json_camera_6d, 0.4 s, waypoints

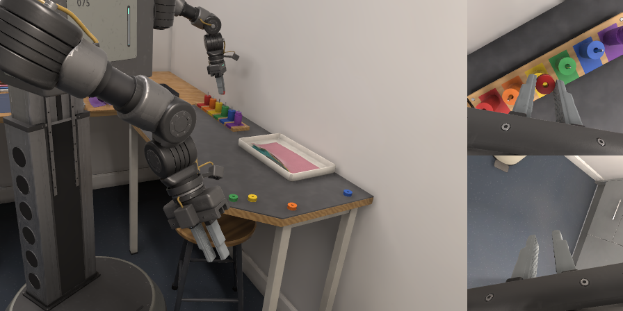R -33 184 759, 39 91 15, 82 -27 -50, 21. L -52 -288 1773, 16 93 35, -19 37 -91, 25. Base. Camera 563, 10 -91 -40
{"right": {"position": [-0.033, 0.184, 0.759], "rotation": [0.417, -0.320, 0.851, 0.821, -0.269, -0.504], "gripper": 0.021}, "left": {"position": [-0.052, -0.288, 1.773], "rotation": [0.969, -0.078, -0.232, -0.188, 0.371, -0.909], "gripper": 0.025}, "base": [0.000, 0.000, 0.000]}

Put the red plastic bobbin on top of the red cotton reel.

{"right": {"position": [-0.032, 0.185, 0.759], "rotation": [0.417, -0.320, 0.851, 0.821, -0.268, -0.504], "gripper": 0.021}, "left": {"position": [-0.103, -0.325, 1.846], "rotation": [0.953, -0.051, -0.298, -0.260, 0.364, -0.894], "gripper": 0.015}, "base": [0.000, 0.000, 0.000]}
